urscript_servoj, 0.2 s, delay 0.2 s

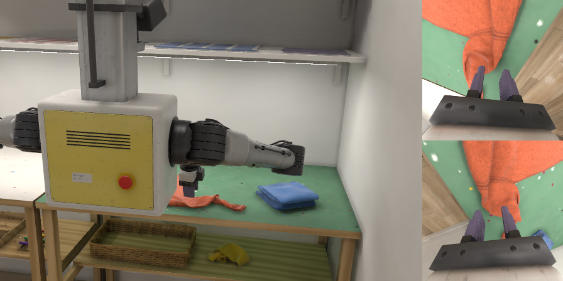R joints 66 42 -87 135 53 -94 7, 378 -134 852, 26 0 -97, 96 -10 26, 35. L joints 68 57 -90 138 54 -84 -3, 377 217 850, 26 0 -97, -96 -9 -26, 31. Torso joints 356. Base. Camera -984 -388 1456, 95 13 -29, 14 -99 3
servoj([1.1523, 0.7273, -1.5190, 2.3490, 0.9271, -1.6323, 0.1197]) # right
rq_move(161) # right
servoj([1.1863, 1.0006, -1.5638, 2.4000, 0.9394, -1.4728, -0.0527]) # left
rq_move(171) # left
set_torso([0.356])
set_base([0.000, 0.000, 0.0000])

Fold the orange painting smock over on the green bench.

servoj([1.1688, 0.6382, -1.4262, 2.2620, 1.0526, -1.7015, 0.3746]) # right
rq_move(142) # right
servoj([1.2195, 1.0447, -1.5001, 2.3607, 1.0787, -1.4830, 0.1086]) # left
rq_move(160) # left
set_base([0.000, 0.000, -0.0001])
